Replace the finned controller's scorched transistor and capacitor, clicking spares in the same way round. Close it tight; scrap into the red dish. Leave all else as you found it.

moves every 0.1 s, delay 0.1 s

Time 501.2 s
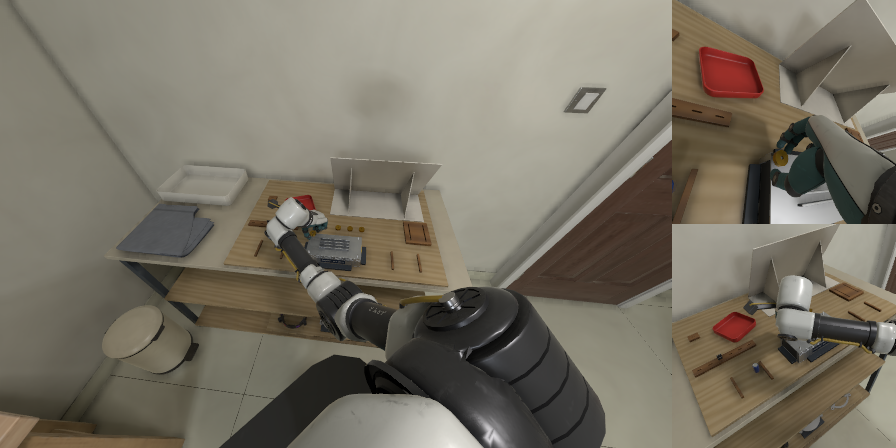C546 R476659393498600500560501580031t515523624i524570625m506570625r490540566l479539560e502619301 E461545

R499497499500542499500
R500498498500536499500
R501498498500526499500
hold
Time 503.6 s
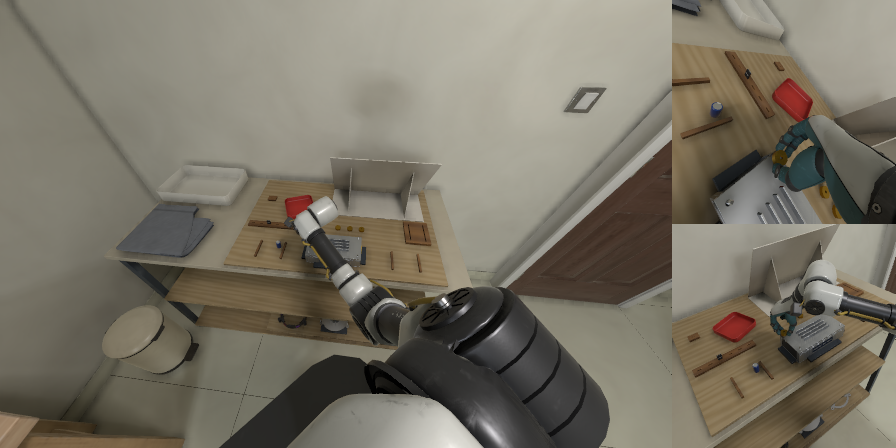C546 R477659393501600500456500590016t515532624i524564625m506562624r490540558l479540553e520624300 E461545

R499498499500445501500t502520492i498487495m500491496r499501499
R499498498499446501500t503524490i497485494m500490495l500501499
R500498498499448501500t503527489i497485494m500489495r500502499
R499497498500451501500t504530487i497483494m500488494
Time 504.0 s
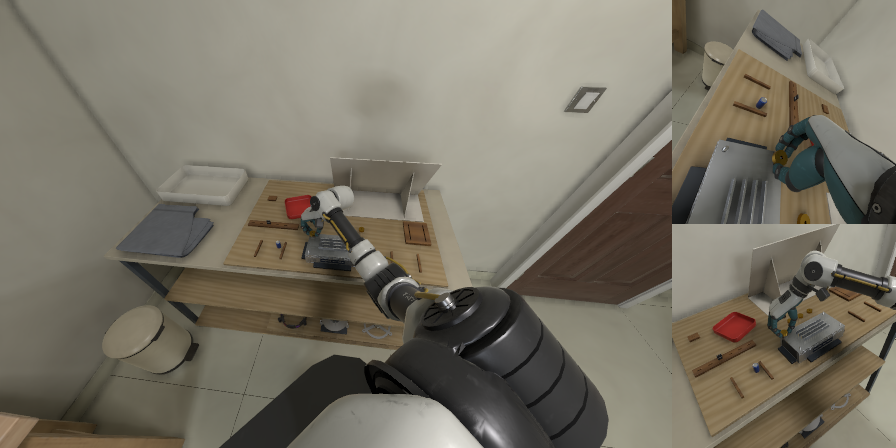C546 R477659393501600500407501536015t515532624i523563625m506562624r490541557l478541551e529618311 E461545

R500497499500459501500
R500497498500466500500i498482494
R500497498500470500500t503524490i499484495m499491496
R500497498500477500500t502519493i499487496m499493497
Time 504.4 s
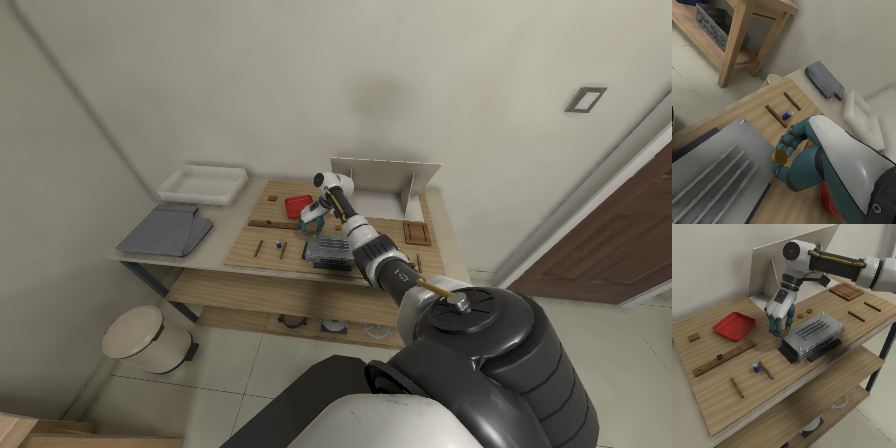C546 R477659393500600500402500482015t515533623i523564625m506562624r490543556l478542551e522605323 E461545

R500497497500487500500i498488496
Rt502518494m500494498
Rt502518494
Rt502520492i498487495m500493497
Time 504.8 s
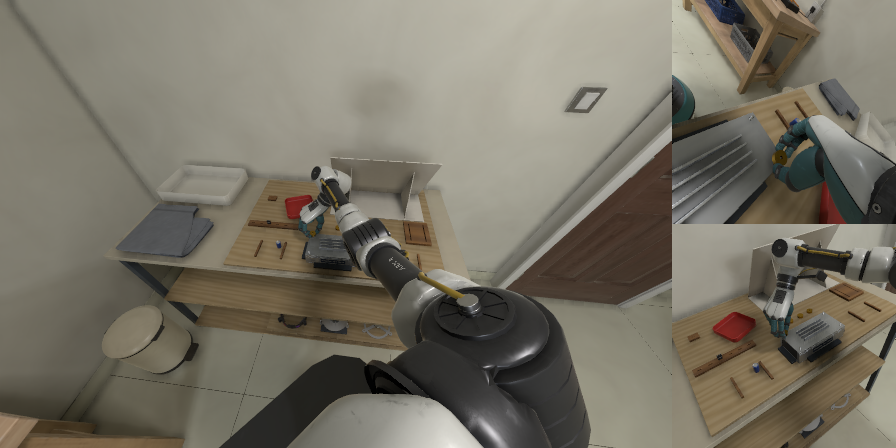C546 R477659393500600500406500466016t515532624i524564625m506562624r490543556l478542551e516597328 E461545

Rt502517494i499490496m500494497
R500498498500503500500t501506498i500497499m500498499
R500497498500507500500t500499500i500501500m500501500
R501497498501516499500t500497500i500504500m500503500
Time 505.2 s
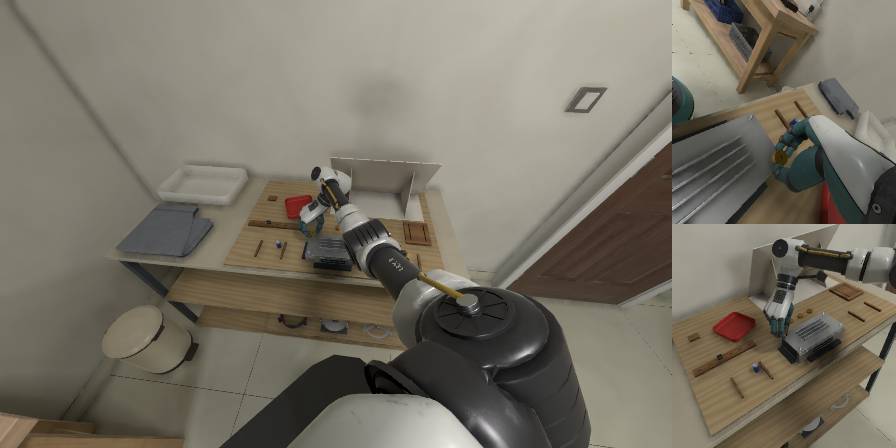C546 R477659393500600500405499470018t514531624i524564625m506563624r490543556l478542551e517599327 E461545

R501498498501526499500t501495500i500505500m500505500
R500498497500531500500t501493500i500506500m500507500r500500503l501498502
R500498498500536501500t501495501i500503501m500505501r500499504l500498505
R500498498500543501500m501502501r500498507l501498505
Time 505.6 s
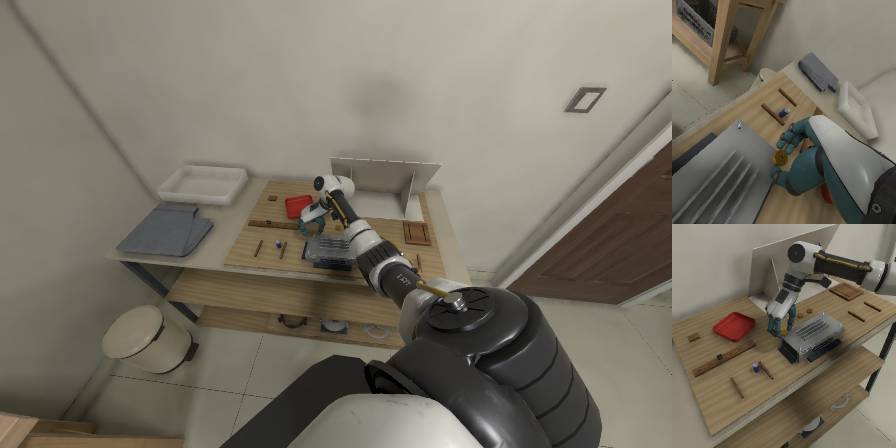C546 R477659393500600500400500503030t515525624i524570625m506569624r490543558l479540552e524608321 E461545

R500499498500550500500i500499500r500499504l500499502
R498498498500552500500r499500503l500500502
R498498498501554500500r500500502l500500502
R498499498501556500500r500500502
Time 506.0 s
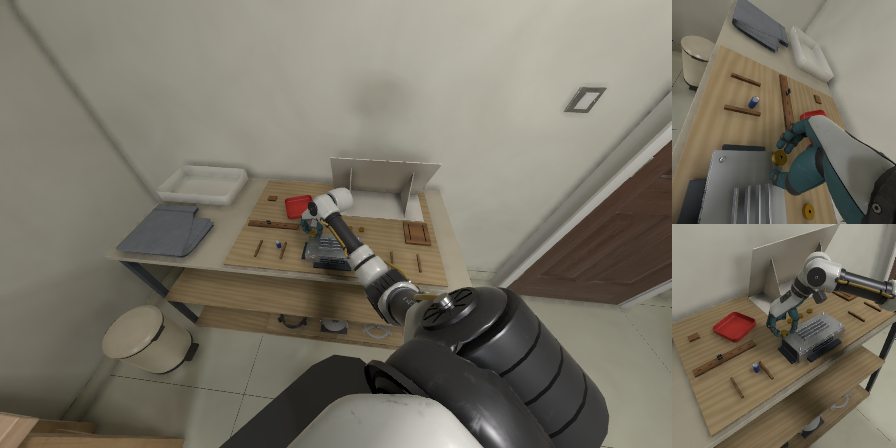C546 R477659393500600499424501565031t515523625i524569625m507570625r490541563l478539557e529619309 E461545

R499499498500557500500r500500502l501500502
R499499499500557500500r500499501
R499499499500558499500r500499501
R498499499500558498500l500500501
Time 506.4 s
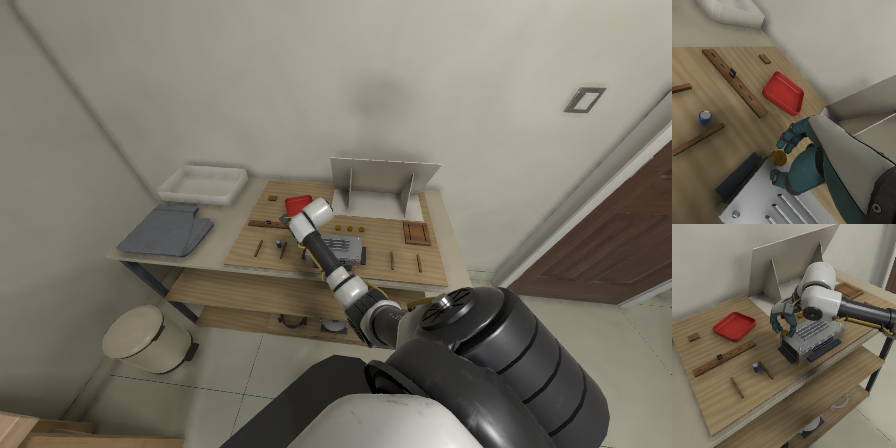C546 R477659393498600500491500600031t515523625i524569625m507570625r490541565l479539559e518625299 E461545

R498498499500557498500
R499498499500557499500
R499498499500555499500
R499498499500548499500
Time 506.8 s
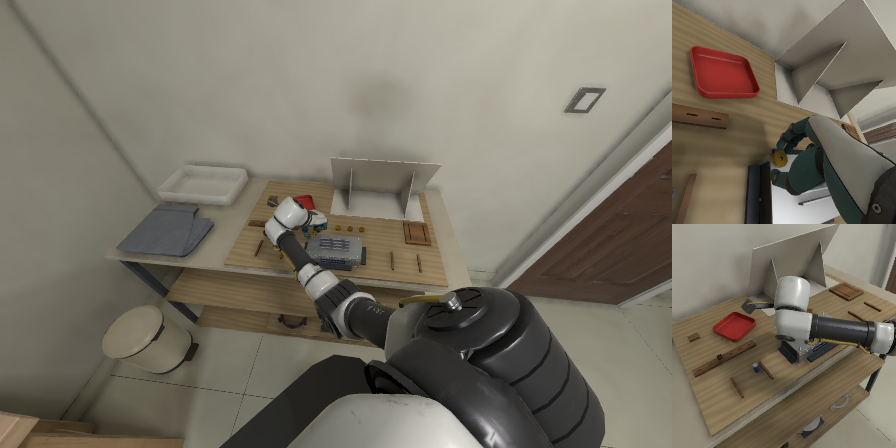C546 R477659393499600500564501577031t515523625i524569625m507570625r490540566l479539560e501618301 E461545

R499498499499541499500
R500498498499534499500
R501496498500521499500
R501497498500509500500
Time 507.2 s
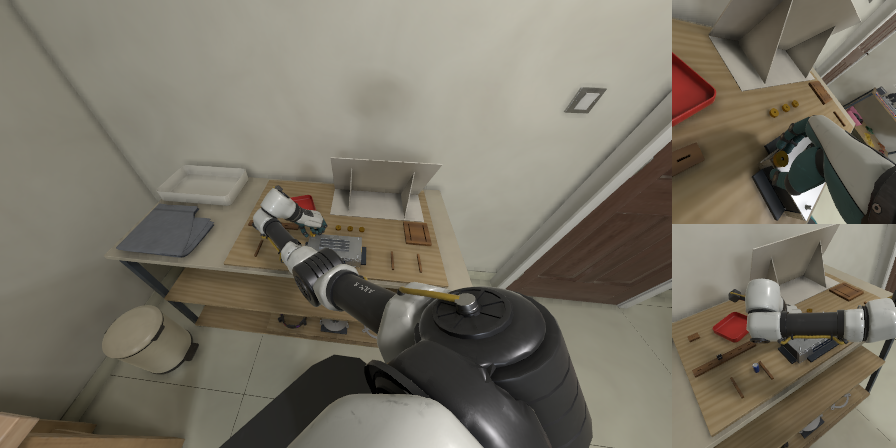C546 R477659393500600500594500533031t515523625i524569625m507570625r490540566l479539560e490604312 E461545

hold
hold
Rt500502500i500499500m500499500
R500498499500499500500t500506500i500495500m500495500
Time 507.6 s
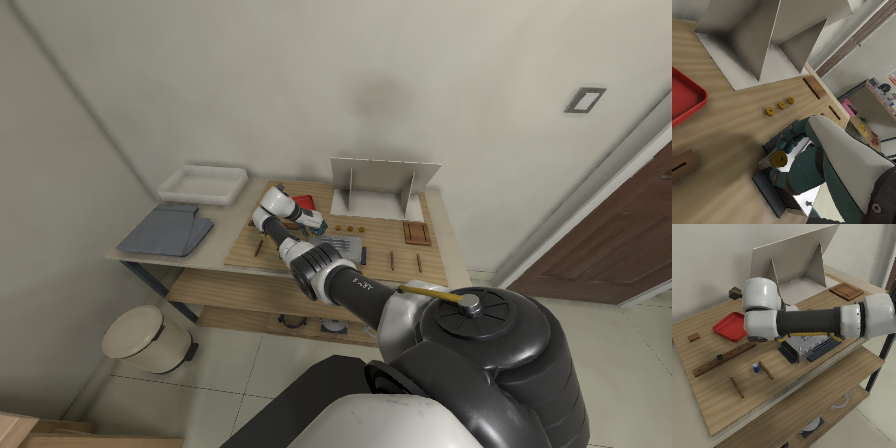C546 R477659393500600500596500530031t515524625i524569625m507570625r490540566l479539560e489601314 E461545

R500498498500497500500
R500498498500496499500t500505500i500495500m500495500
R500498498500495499500t500501500
R500498499500493500500t500509498i499497499m499497499r500500499l500500499
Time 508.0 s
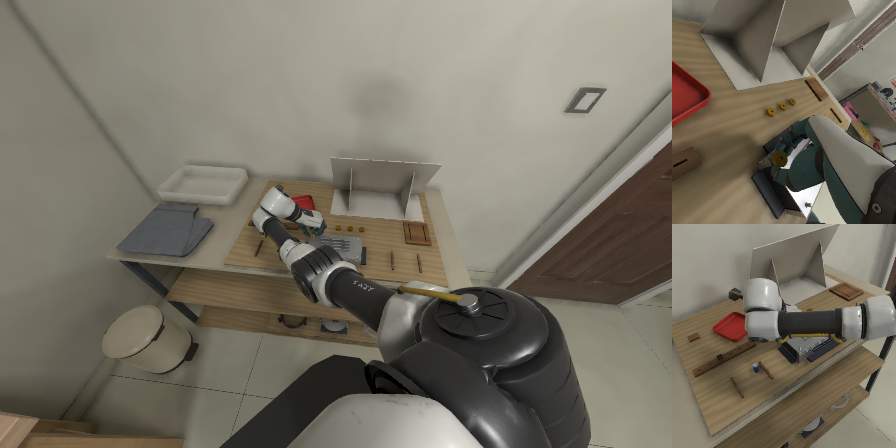C546 R477659393500600500594500533021t515529625i524564625m507564625r490540566l479539560e489602313 E461545

R500498498500488500500t502521493i498491497m499492496r500500497l500500497
R500498498500477500500t503532486i498485494m499486493l501500497
R501498498500465500500t504532486i498484494r500500497
R501498499501455500500t503532486i497482494m500486494r500500497l501501498
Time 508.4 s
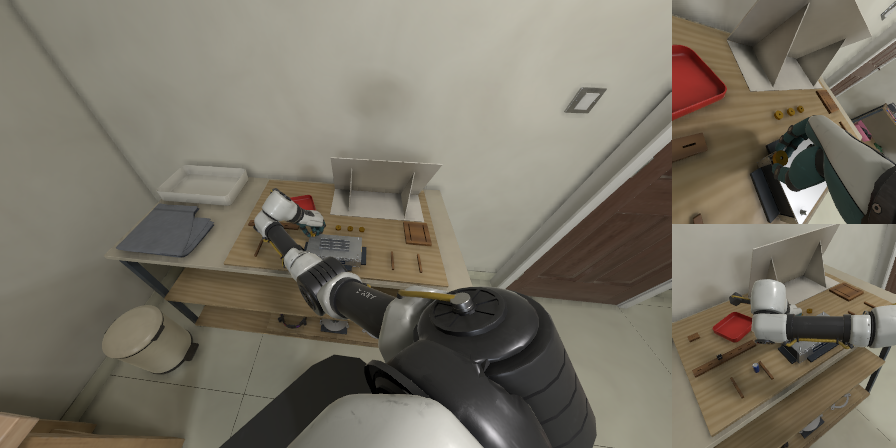C546 R477659393500600499580500560015t516533624i524563625m506562624r490540563l479539557e495611306 E461545

R501498499501449500500t503531486l501500498
R501497499500446500500t502531486r500500497l500500498
R501498499500445500500t501529488i498484494m499488495l500500498
R501498499500445501500t500525490m499490496r500501497l500500498
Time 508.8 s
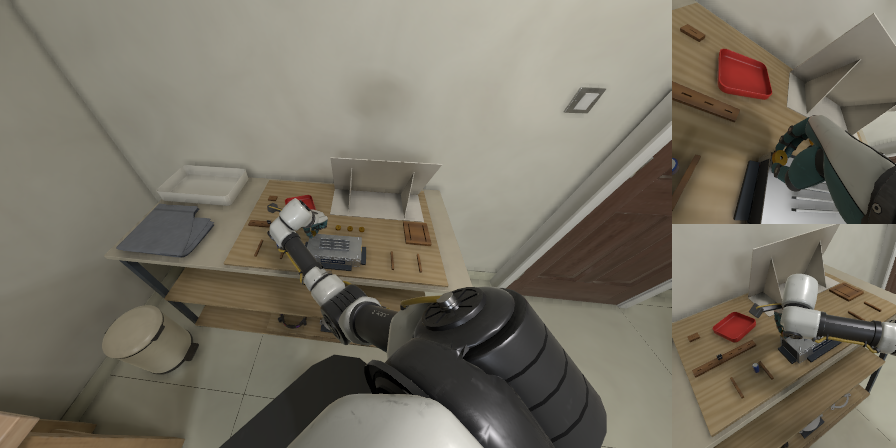C546 R477659393501600499520500598015t517532624i524563625m506561624r490540559l479539554e508623298 E461545

R501498499500445501500t500523491i498486495m500491496l500501498
R501498499500444501500t499521492i497488496m500492497
R500497499500444500500t499519493i497489496m500493497r499501499l500501499
R500497499500445501500r499501499l500501499
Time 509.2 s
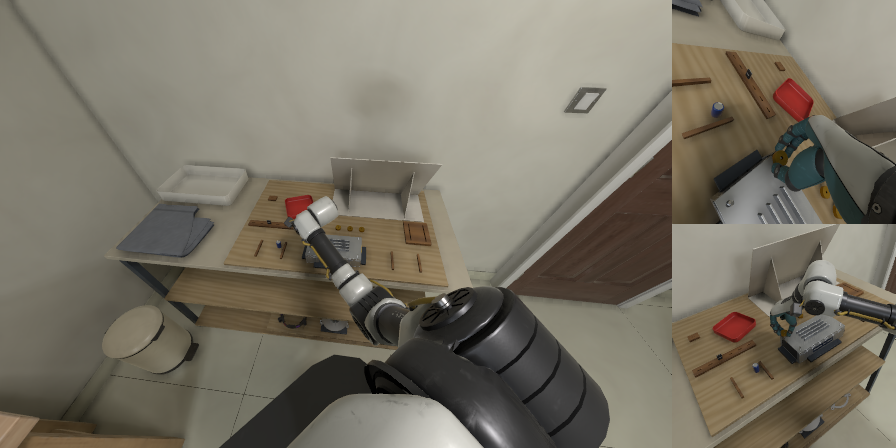C546 R477659393501600500455501590015t517532624i524563625m505562625r491541557l479540552e521624300 E461545

R500498500500446501500
R501498500499447501500t499521492i498487496m501491496r500501499l500501499
R500497500499447501500t499523491i498486495m501490496
R500497500499451501500t499524491i498485495r500501499
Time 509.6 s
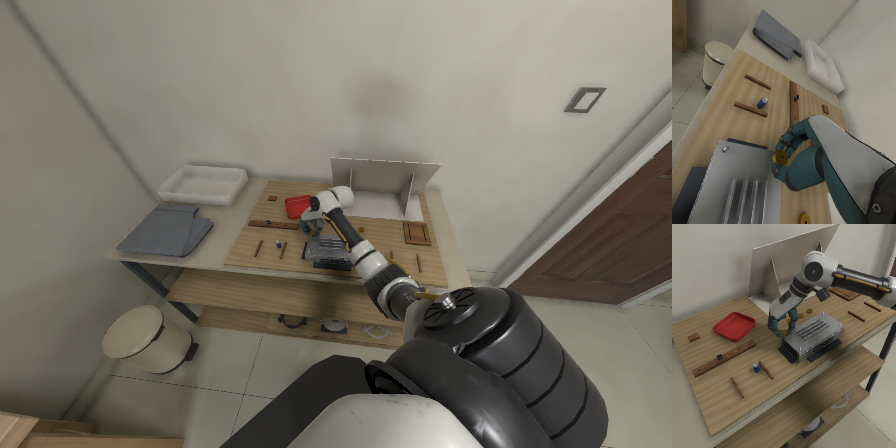C546 R477659393501600500404501527015t517533624i524563625m506562625r490542556l478542551e528615315 E461545

R500497499499459501500
R500497499499467500500t499523491i497486495
R500497499500471500500
R500497498500477500500t498522492i497487496m499490496
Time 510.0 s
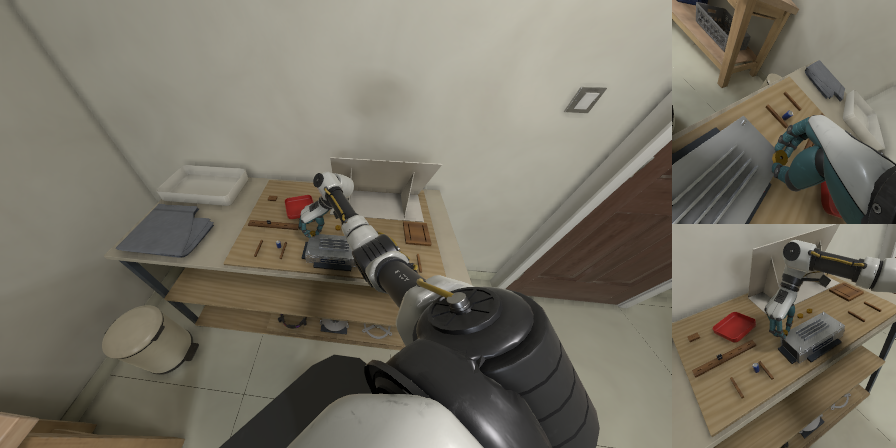C546 R477659393500600500402500483015t516533624i525563625m507562625r490543556l478542551e522605323 E461545

R500497498499487500500
R500497498499495500500t499521492
Rt499520492m500491496
Rt499519493i497488496
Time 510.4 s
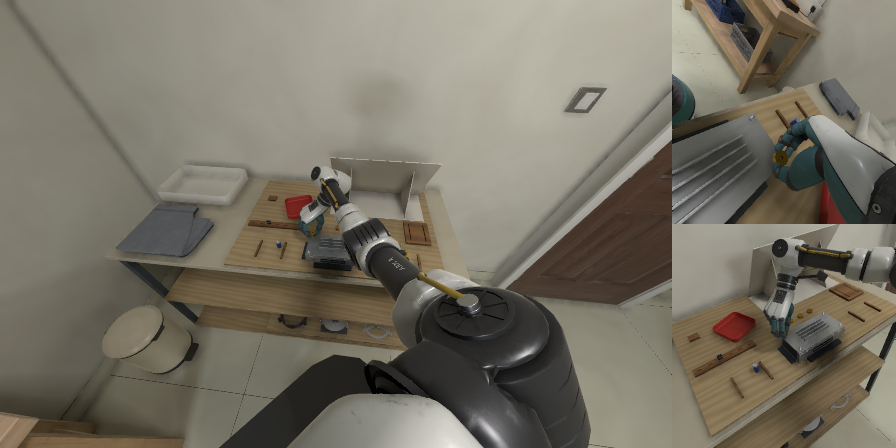C546 R477659393500600500406500466015t515533624i525563625m506562625r490543556l478542551e516597328 E461545

Rt499515495i497490497m500493497
R500497498500502500500t500506498i499496499m500497499
R500498499500506500500t500499500i501501500m500501500
R500498499500515500500t500498500i501503500m500503500
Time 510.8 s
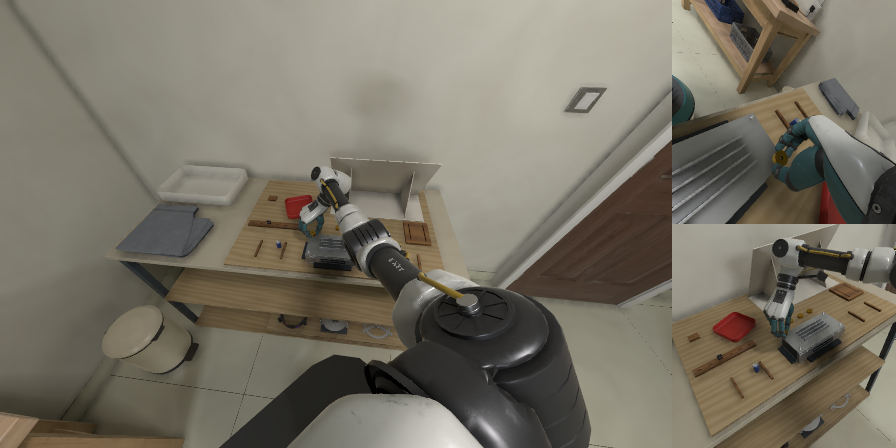C546 R477659393500600500405500469017t516531624i525564626m505563625r490543556l478542551e517599327 E461545

R500498498500524500500t500496500i500504500m500505500
R500498497500530500500t500493500i499505499m500506500r500498503l500499501
R500498497500534500500r500498506l501498505
R500498498500541500500t500497500i499502500m501502500r500499505l500498504
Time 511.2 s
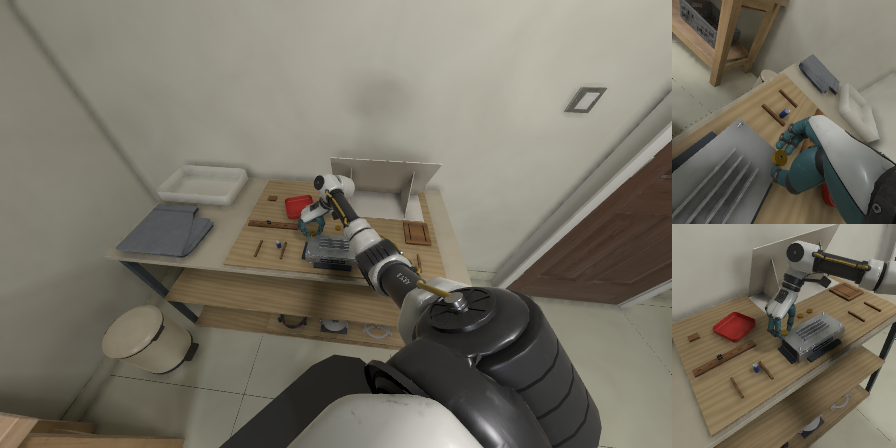C546 R477659393500600500400500501028t515526624i525569625m506568625r490541557l478541552e524608321 E461545

R499499497500548500500r500500503l501498504
R499499497500552500500r500500502l501498503
R499498498500554500500r500500502
R499498498501555500500r500500502l500500502
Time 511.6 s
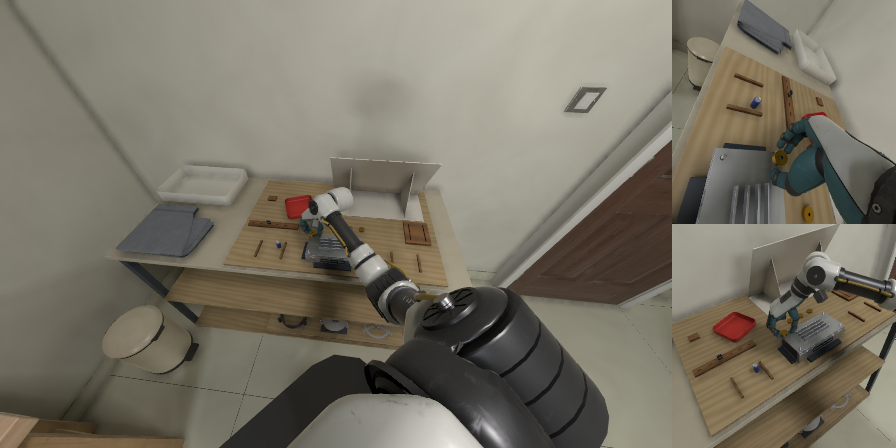C546 R477659393500600499421501562031t515524624i524570625m506569625r490541562l479538557e529619309 E461545

R498499498501557500500r500500502
R498499498500557499500r500500502
R499499499500557499500r500500502l500501501
R499499499500557499500
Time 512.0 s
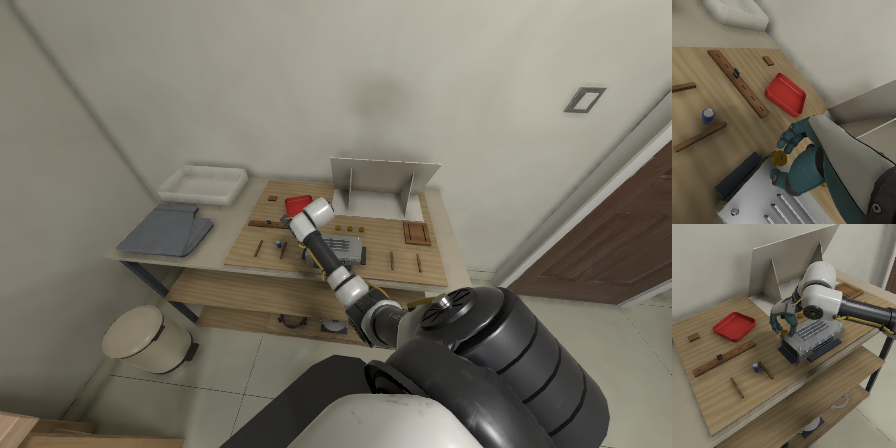C546 R477658393499600499487500599031t515524624i524570625m507569625r490541565l478538559e518625299 E461545

R499499499500557499500
R498499500500558499500
R499499499499556498500
R499498499499549498500
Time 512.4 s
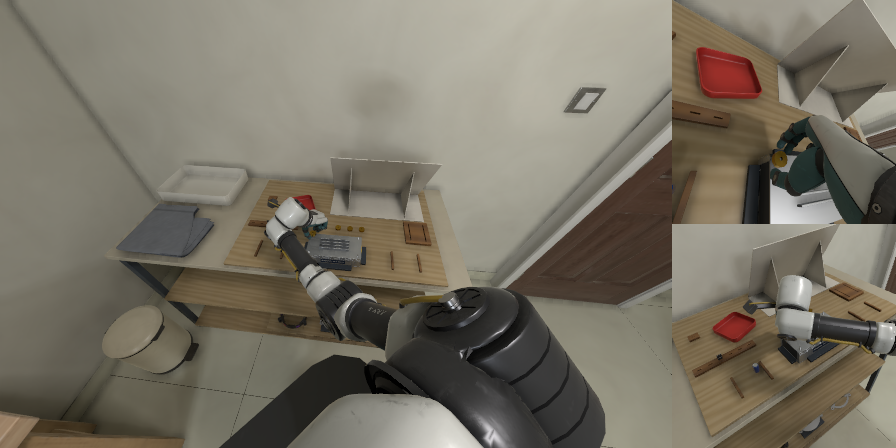C546 R477659393499600500561501579031t515524624i524570625m507569625r490541566l478539559e502619301 E461545

R499497498500542499500
R500497498500537500500
R500497498500524500500
hold
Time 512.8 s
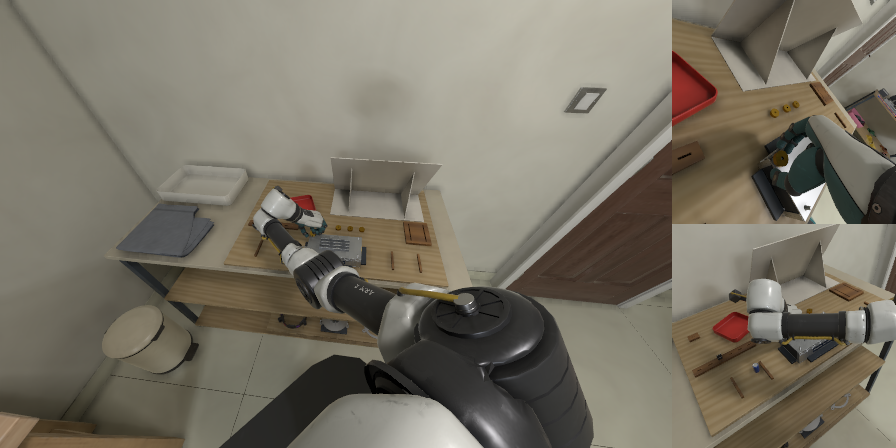C546 R477659393499600501594500534031t515524624i524570625m506569625r490541566l478539559e491605311 E461545

R500498498499502500500
R500498498
hold
Rt500504500i500495500m500496500
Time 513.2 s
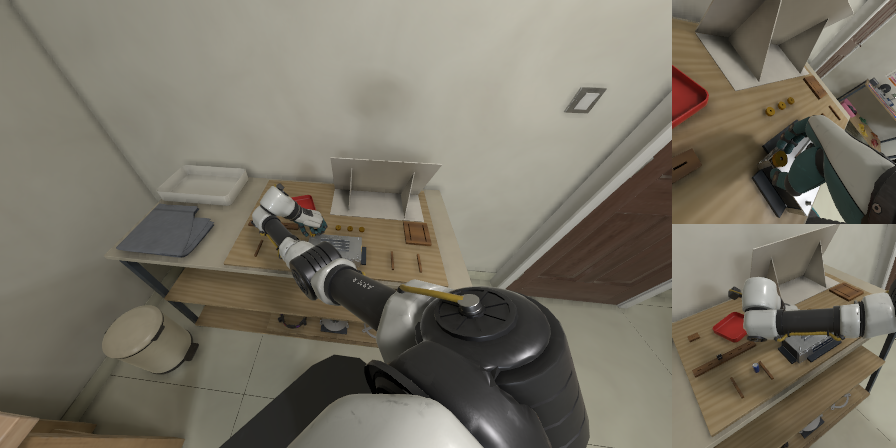C546 R476659393500600500595501530031t515524624i524570625m506569625r490541566l478539559e489600314 E461545

R501499499500498499500
R501499499500497499500i500495500m500496500
R500498498500496500500t500503500i500495500m500496500
R500498498501495500500t500503500i500496500m500496500
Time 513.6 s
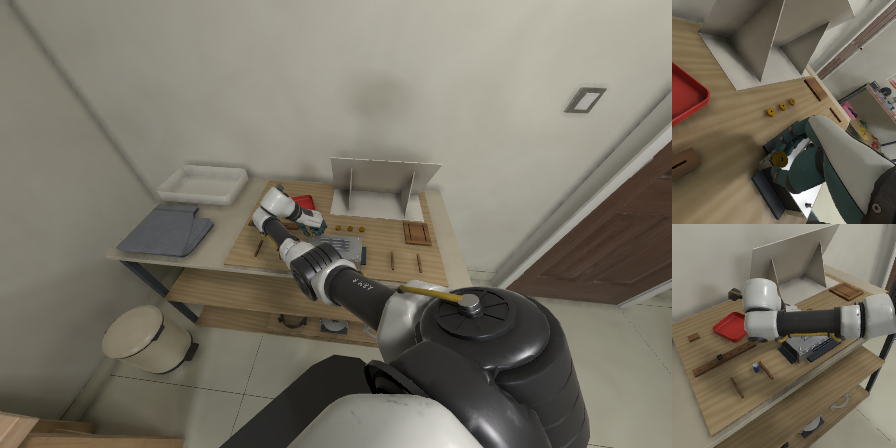C546 R477659393500600499595500532022t515528624i524565625m506565625r490541566l478539559e489601313 E461545

R500498498501492500500t500503500
R500498498500484500500t500504499i499497499
R500498498500471500500t501517495i498491497m499493497r500500498l501500498
R500498498500460500500t502529488i497485494m499487493r500500497
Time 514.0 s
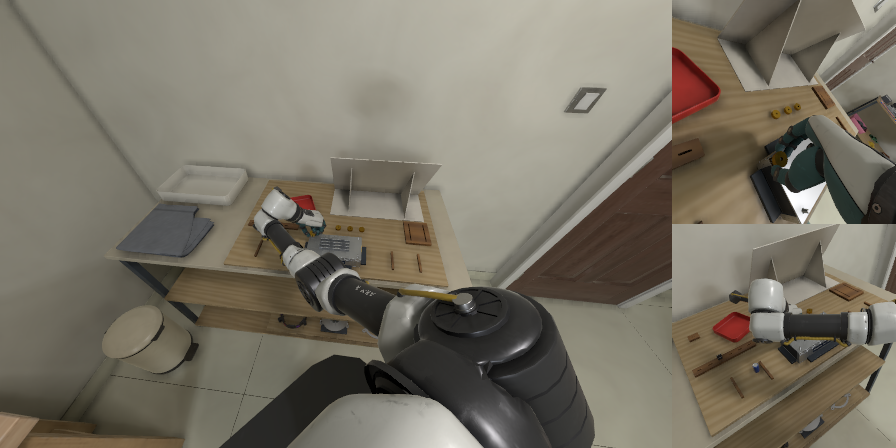C546 R477659393500600500588500548018t516529624i524563626m506563625r490541566l478539559e491606310 E461545

R500498498500453500500t503532486i497483493m499485492r500500497l501500497
R501498498500449500500i497482493m500485493r500500497
R501497498500445500500r500500497l501500498
R501497499500445500500t502530487i498481493r500500497l500500498
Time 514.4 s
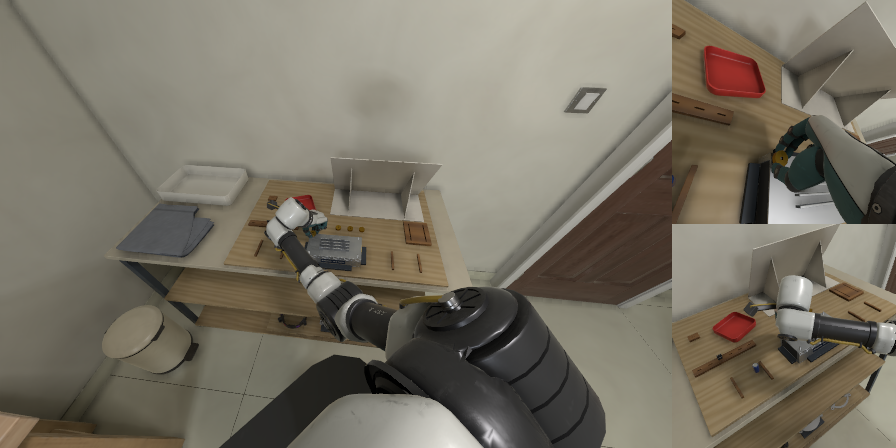C546 R477659393500600499540501591015t517532623i523562625m506561624r490540562l479539556e502619300 E461545

R501498499500445500500t500529488i498482493m499487494r500500497l500500498
R501498499500445501500t500526489i497484494m499488495l500500498
R501498499500444501500t499523491i497486495m499489496r500501497l500501498
R501497499500445501500t500520492i497487495m500490496
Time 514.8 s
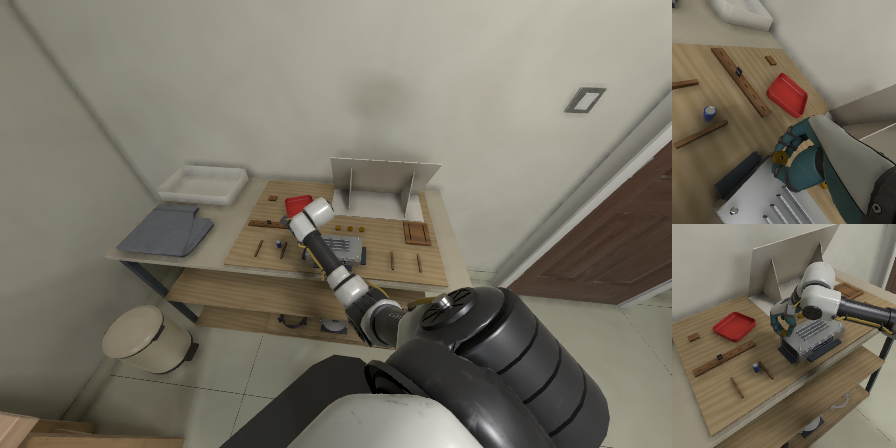C546 R477659393501600500466501594014t516532623i524562625m505561624r490540559l479539553e518625299 E461545

R501498499500446501500t499519493i498487496m500491496l500501499
R501498499499446500500t499517494i497488496m501491496r499501499l500501499
R501497499499447500500
R501498500499448500500m500491496r500501499l500501499
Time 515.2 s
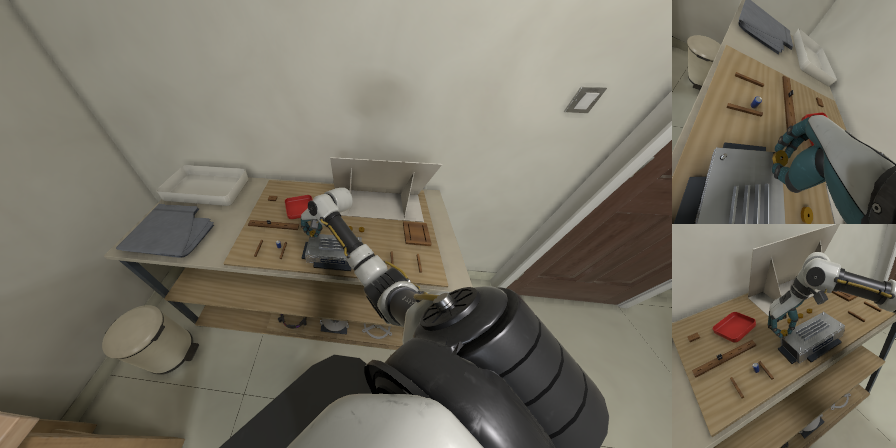C546 R477659393501600501407501538015t515532624i524562625m506562625r490542557l478541552e529617312 E461545

R501497499499454501500t500519494r500501499
R501497499499463501500t500520493i498487496m500490496
R501498500499469500500t501522492i498486495m500489496
R501498500499472500500
